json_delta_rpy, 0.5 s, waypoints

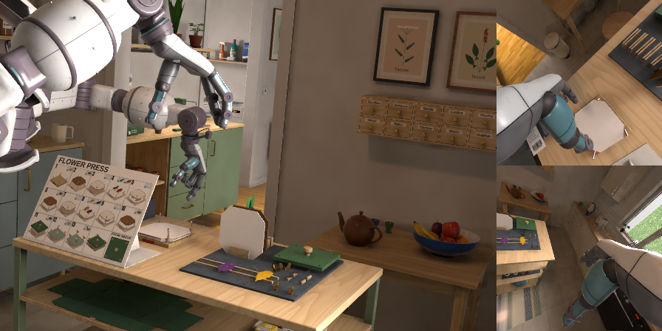R 392 -515 533, 1 -1 -100, 100 0 1, 119, tips 21 -14 152, 30 130 154, 6 130 155. L 619 373 168, -50 -25 -83, -66 -51 55, 62, tips 22 -1 153, 22 -111 154, 9 -55 93. Base. Camera 69 -1783 687, 34 92 -18, 94 -33 8

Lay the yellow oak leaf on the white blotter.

{"right": {"position": {"x": 1.1, "y": 0.6, "z": -0.3}, "thumb": {"thumb_x": -0.1, "thumb_y": 0.1, "thumb_z": 0.0}, "index": {"index_x": 0.0, "index_y": -0.1, "index_z": 0.0}, "middle": {"middle_x": -0.1, "middle_y": -0.1, "middle_z": 0.0}}, "left": {"position": {"x": -28.1, "y": -119.1, "z": 6.3}, "rotation": {"roll": 3.4, "pitch": -6.6, "yaw": -19.1}, "grip": 0.28, "thumb": {"thumb_x": 2.1, "thumb_y": -21.4, "thumb_z": -17.3}, "index": {"index_x": 1.7, "index_y": 17.8, "index_z": -17.2}, "middle": {"middle_x": 0.0, "middle_y": 0.0, "middle_z": 0.1}}, "base": {"forward": -0.1, "left": 0.1, "turn_left": 0.0}}
